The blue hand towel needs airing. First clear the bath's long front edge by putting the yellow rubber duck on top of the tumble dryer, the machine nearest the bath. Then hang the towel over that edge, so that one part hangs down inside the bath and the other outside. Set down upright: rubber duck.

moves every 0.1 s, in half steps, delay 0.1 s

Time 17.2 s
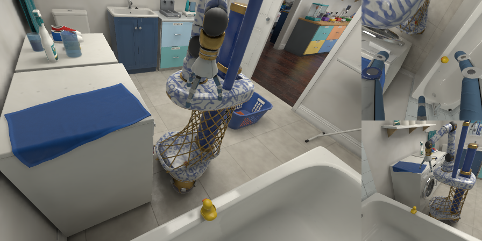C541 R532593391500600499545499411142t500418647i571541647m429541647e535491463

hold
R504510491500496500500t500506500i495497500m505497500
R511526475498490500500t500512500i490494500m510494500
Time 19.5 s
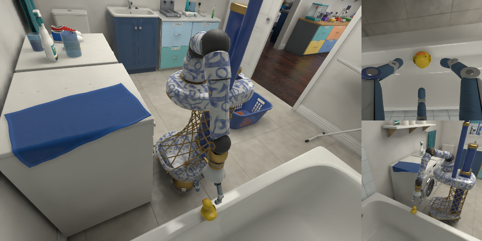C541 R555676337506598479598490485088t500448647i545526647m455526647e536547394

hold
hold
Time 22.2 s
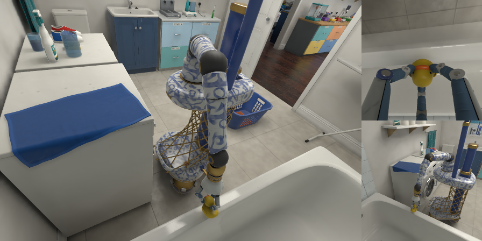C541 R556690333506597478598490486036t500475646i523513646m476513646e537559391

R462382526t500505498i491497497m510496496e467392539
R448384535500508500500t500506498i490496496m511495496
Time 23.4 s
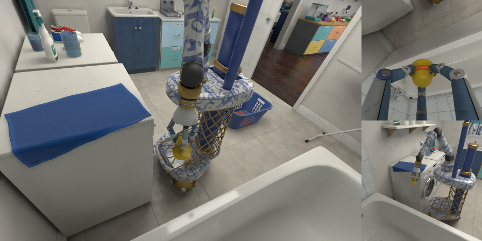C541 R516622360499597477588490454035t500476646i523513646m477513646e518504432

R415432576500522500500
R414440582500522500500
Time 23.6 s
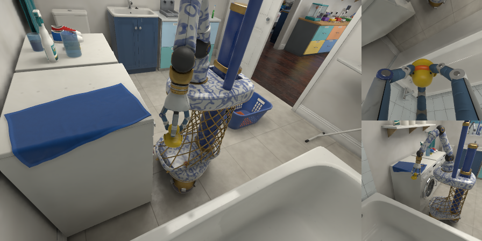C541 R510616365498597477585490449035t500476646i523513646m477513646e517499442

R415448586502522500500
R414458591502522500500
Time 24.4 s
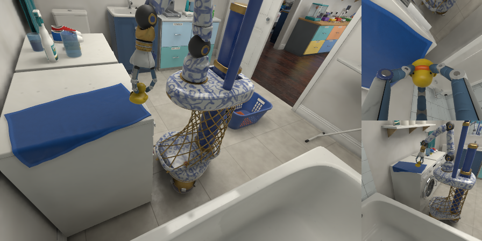C541 R471599406491597479563489423035t500476646i522513646m477513646e525492466

R421504605502522502500
R419504606502522502500
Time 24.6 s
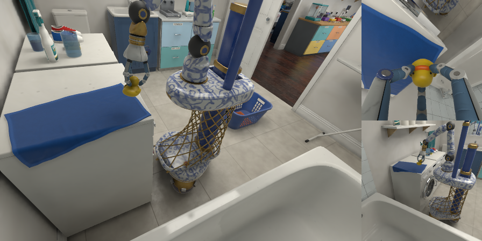C541 R463599417490597480557489419035t500476646i522513646m477513646e525492468

R421504605502520502500
R419504608500522500500
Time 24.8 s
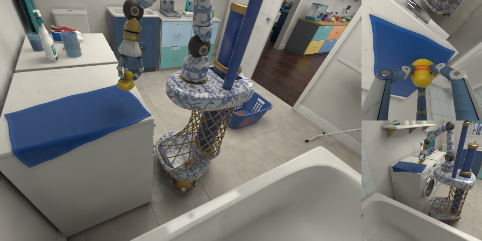C541 R454599428488597481551490414035t500476646i522513646m477513646e522492469

R419504608500522500500
R419504606502522502500
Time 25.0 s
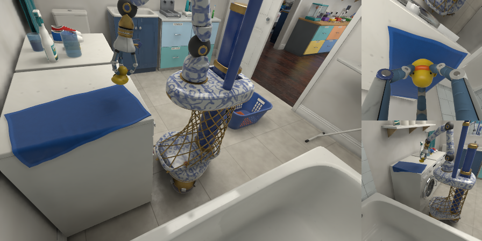C541 R448600437487597482546490412035t500476646i522513646m477513646e519493470

R421504605502522502500t500504499i491497497m511496496
R421504605502522502500t500505498i490497496m512495495
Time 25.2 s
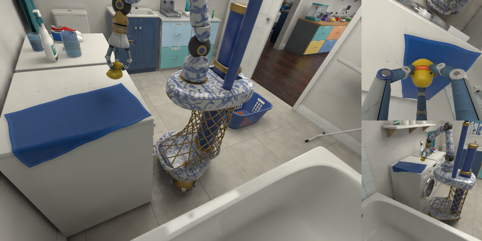C541 R437600451485597483537489408035t500476646i522513646m477513646e513494471

R421506603500522502500m513495495
R426512598500520502500e438526514
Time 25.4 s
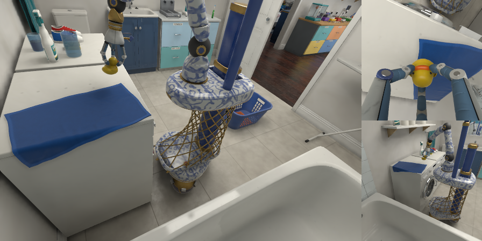C541 R429600462484597484529490405035t500476646i522513646m477513646e507496473

R432520591502516502500
R442532577502510502500
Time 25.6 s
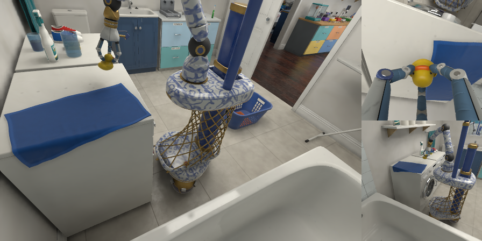C541 R421602473483597485522489403035t500476646i523513646m477513646e501498475

R453544562
R469552541
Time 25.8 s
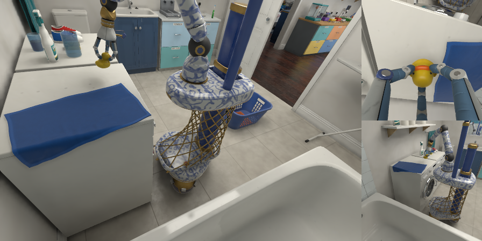C541 R414605481482598487518490402035t500476646i523513646m477514646e494502477

R480552522
R490544510
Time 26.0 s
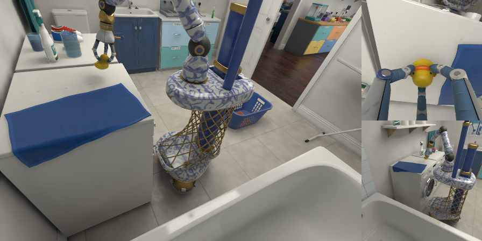C541 R411609486482598487518490402035t500476646i523513646m477514646e488505479

R497534505
R500518500t500503499i491498497m511495495
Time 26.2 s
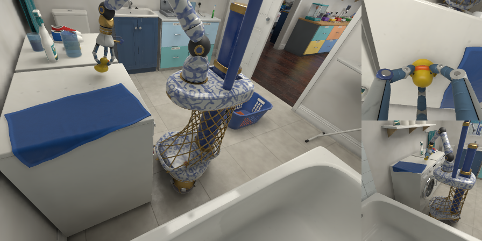C541 R409615488482598487518490402035t500476646i523513646m477514646e485508480

Rt500502499i493498498m509496496
hold
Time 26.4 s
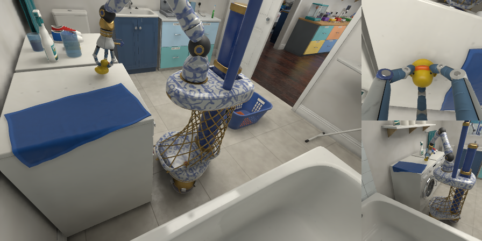C541 R409618488482597487518490402035t500476646i523513646m477514646e484509480

Rm510496496
R500500500
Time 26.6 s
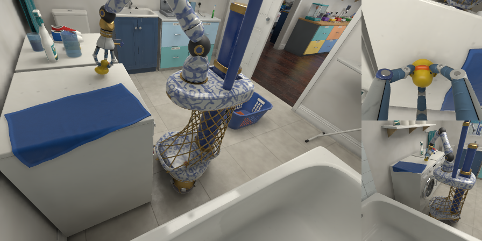C541 R409618488482597487518490402036t500475646i523513646m477513646e484509480

R500502500i493499498
R500506500
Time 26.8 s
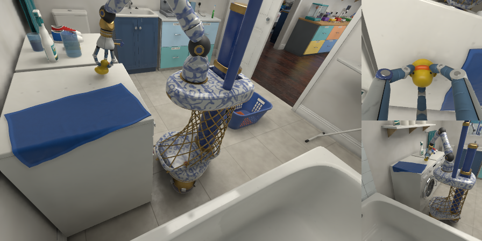C541 R409618488482597487518490402036t500475646i523513646m477513646e484509480

R500506500t500502500
R500506500
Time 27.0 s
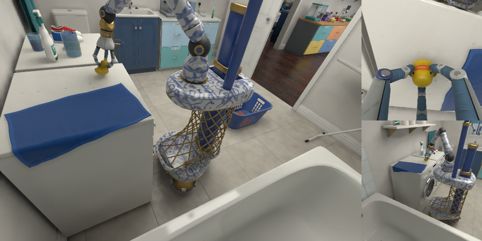C541 R409618488482597487518490402036t500475646i523513646m477513646e484509480

R500506500
R500506500
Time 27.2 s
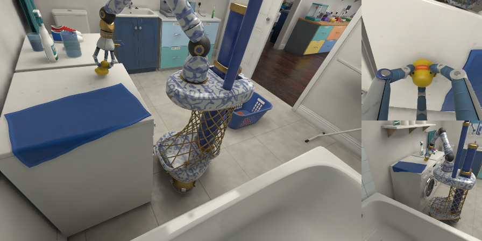C541 R409619488482597487518490402036t500475646i523513646m477513646e484509481

R500506500
R502508500
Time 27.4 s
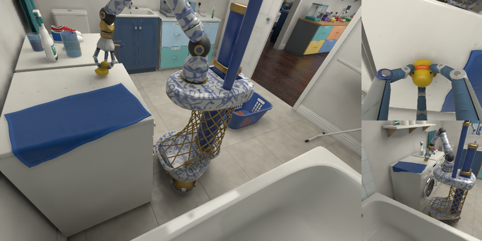C541 R409620488482597487518490402036t500475646i523513646m477513646e483509481

R500508500
R500506500
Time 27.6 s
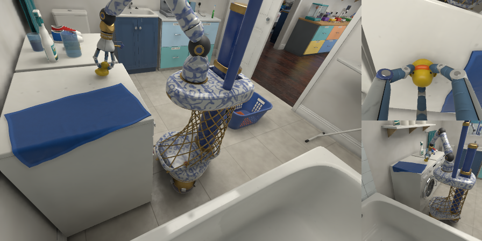C541 R409621488482597487518490402036t500475646i523513646m477513646e483510481

R500506500
R500506500t500503499
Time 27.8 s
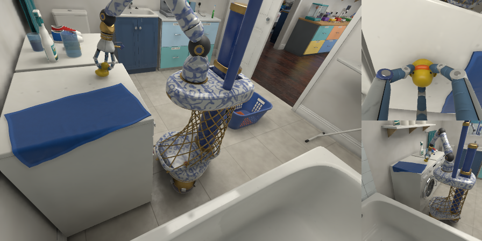C541 R409621488482597487518490402036t500475646i523513646m477513646e483510481

R500508500
R500500500
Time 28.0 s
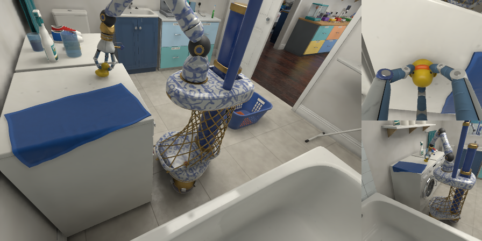C541 R409622488482597487518490402036t500475646i523513646m477513645e482510481

Ri492497498
Rt500503499m507498498
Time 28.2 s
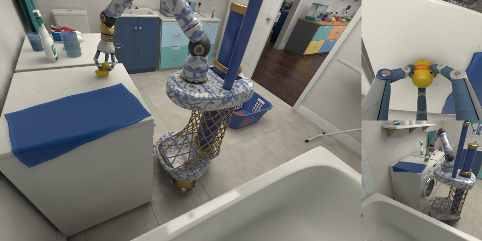C541 R409623488482597487518490402034t500475646i522514646m479512645e482510481

Rm506498498
hold
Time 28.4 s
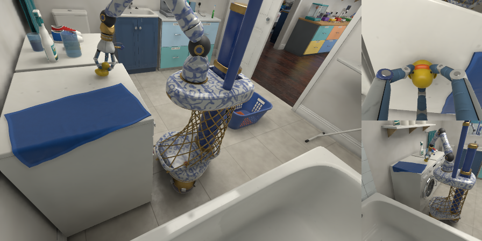C541 R409622488482597487518490402034t500475646i522514646m479512645e482510481

hold
Ri493496497
R500498502t500502499i497498499m503499499
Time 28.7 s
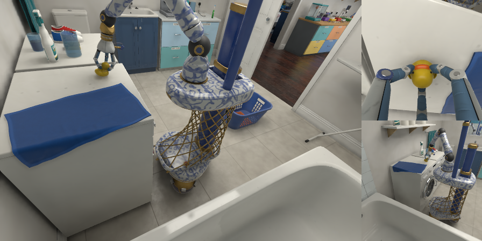C541 R409622488482597487518490402034t500475646i522514646m479512645e482510481

R500496502t500499500i500501500m499500500
Ri501501500
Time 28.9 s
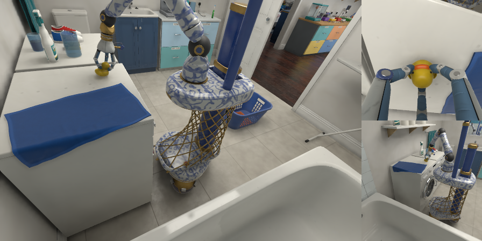C541 R409622488482597487518490402034t500475646i522513646m479512645e482510481

R502496500t500498500i501501500m498501500
R502496500t500498500i502501500
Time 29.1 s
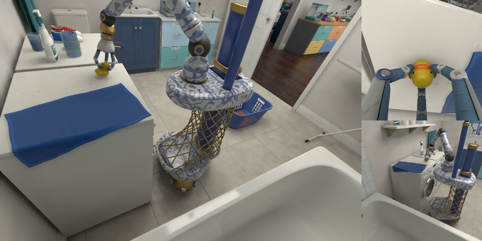C541 R409622488482597487518490402036t500474646i523514646m478512645e482510481

Rt500496500i503502500m497502500
R500494502t500491500i508504500m491505501
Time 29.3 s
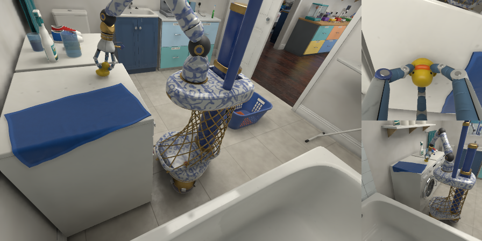C541 R409621488482597487518490402038t500473646i524515646m477513645e483510481

R500490502t500491500m492505501
R505480503
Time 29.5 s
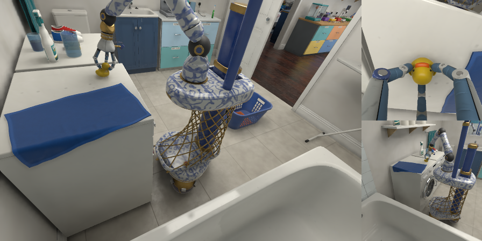C541 R409621488482597487518490402048t500468646i528517646m473516646e483510481

R507466503
R513446504i501500500
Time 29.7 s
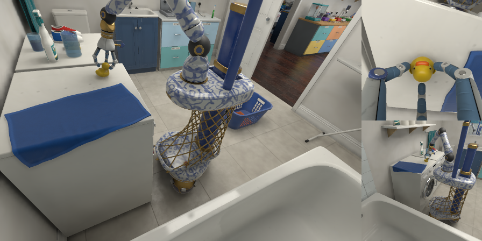C541 R410618488482597487518490402056t500464646i532519646m469518646e484509481

R520432498
R536432475500500498500
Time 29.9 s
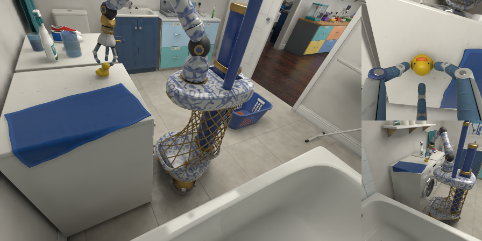C541 R411612489481597487518490402057t500463646i532519646m469518646e487506481

R549446447501500496500
R554472424505500493500m499500500
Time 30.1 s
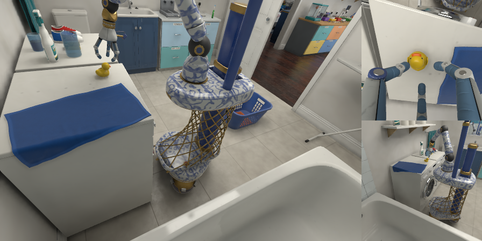C541 R416605485482597487518490402057t500463646i532519646m469518646e493502479

R556494411506500491500
R555506407508500488500
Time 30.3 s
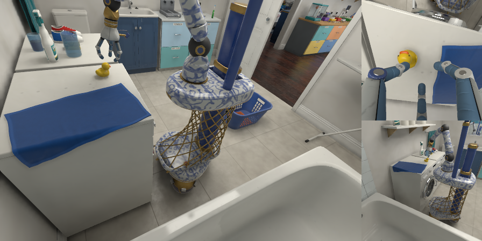C541 R422603477484598489518492402057t500463646i532519646m469518646e499499476

R555508407508498488500
R557508407506498489500
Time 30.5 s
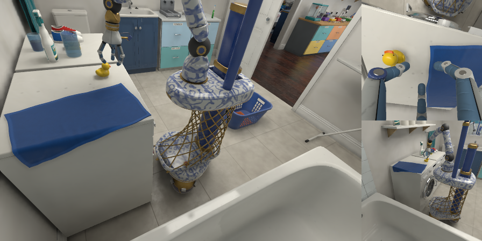C541 R428604467488599492517494402057t500463646i532519646m468518646e503497472

R557506407506500489500
R557508407506500489500
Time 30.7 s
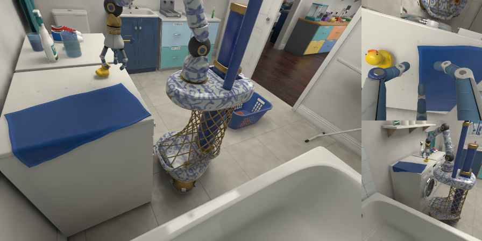C541 R434605457492599494518496402057t500463646i532519646m468518646e505496469

R555512409506500491500
R554524412506500491500
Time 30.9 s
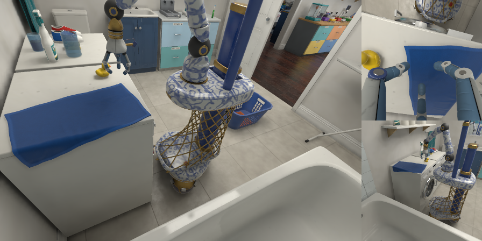C541 R440606447495600497517498402057t500463646i532519646m468518646e507496466

R551536417504500491500
R541554431
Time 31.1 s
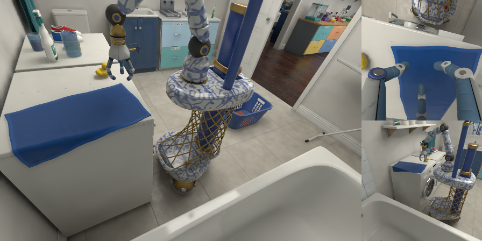C541 R446608438498600500517500401057t500463646i532519646m468518646e508496463

R532564447
R520566467
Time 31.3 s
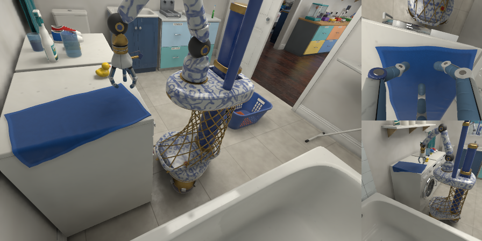C541 R451615431500600500517500401057t500463646i532519646m468518646e506498459

R511560484
R505548493
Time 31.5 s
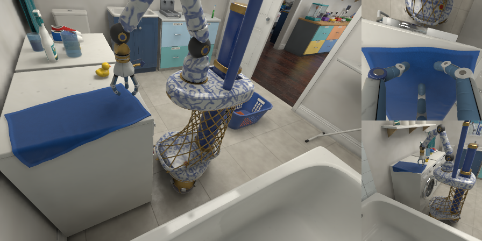C541 R452622428500600500517500401057t500463646i532519646m468518646e503500456

R502534498
R500518500
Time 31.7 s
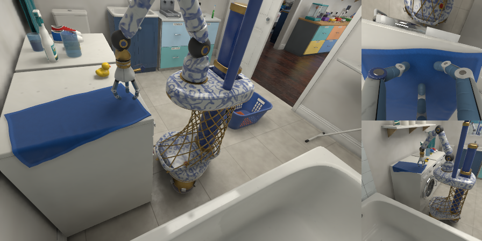C541 R453627427500600500517500401057t500463646i532519646m468518646e499502453

hold
hold
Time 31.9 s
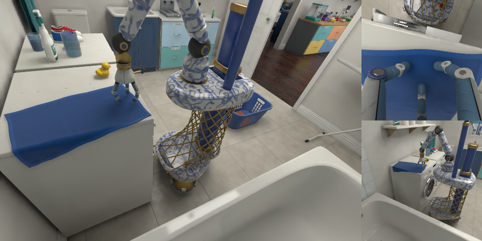C541 R453628427500600500517500401057t500463646i532519646m468518646e498503453

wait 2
R500500500
R500504500
R500510500
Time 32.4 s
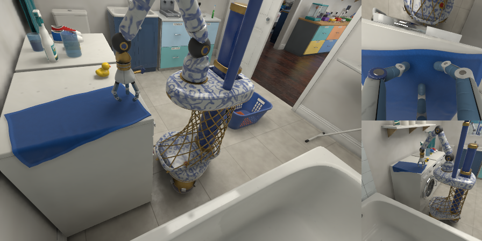C541 R453628428500600500517500401057t500463646i532519646m468518646e498503453

R500512500
R500510502
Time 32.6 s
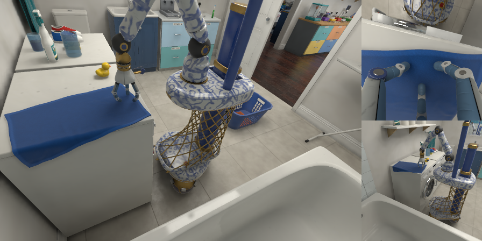C541 R453629427500600500517500401057t500463646i532519646m468518646e497503452

R502510502
R500512500
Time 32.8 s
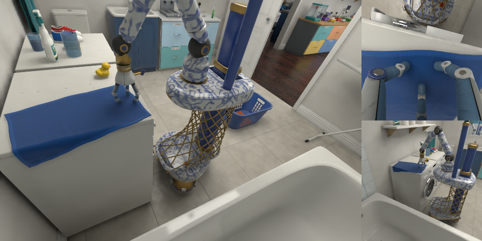C541 R453630428500600500517500401057t500463646i532519646m468518646e497504452

R500512500
R500500500m500501501
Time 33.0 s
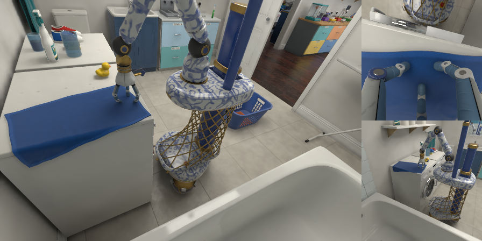C541 R453631428500600500517500401057t500463646i532518646m468518646e496504452

hold
Rt500500501
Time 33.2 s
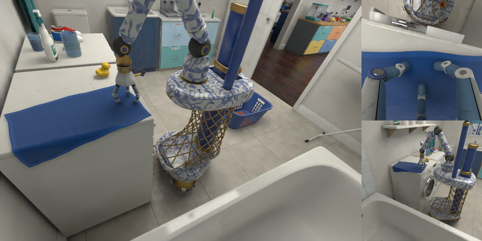C541 R453631428500600500517500401057t500463646i532518646m468518646e496504452

hold
Rm499501501
